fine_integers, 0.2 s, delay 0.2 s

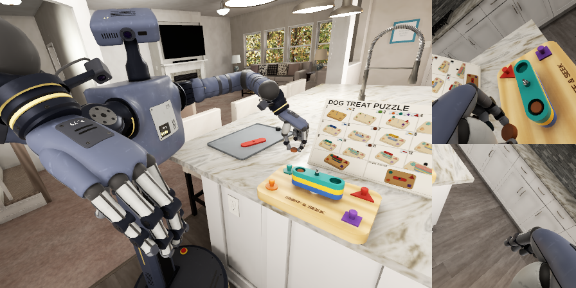R 366 -439 1233, 0 0 -100, 100 0 0, 96, tips 15 -12 123, 21 106 124, 4 106 125, -13 107 122, -28 104 102. L 546 133 1075, -1 -1 -100, -97 24 1, 10, tips 15 -29 124, 15 -64 125, 6 -44 70, -10 -40 62, -22 -40 56. Base. Camera 540 -584 1409, -35 85 -40, 94 34 -9
36610,-43931,123316,22210,22214,-9,9600,1494,-1203,12306,2112,10564,12424,395,10633,12533,-1255,10668,12163,-2815,10435,10223,54559,13318,107522,19367,-24620,3,1032,1510,-2861,12401,1503,-6413,12548,618,-4372,6956,-955,-4049,6185,-2171,-4011,5616,0,0,0

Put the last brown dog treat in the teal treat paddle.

36615,-43964,123284,22213,22223,6,9600,1492,-1200,12307,2112,10562,12425,393,10631,12533,-1256,10666,12164,-2816,10434,10224,62785,6825,108371,22559,-21911,41,0,1510,-3196,12325,1534,-6155,12493,610,-4364,6935,-957,-4051,6168,-2153,-4020,5621,-9,5,3
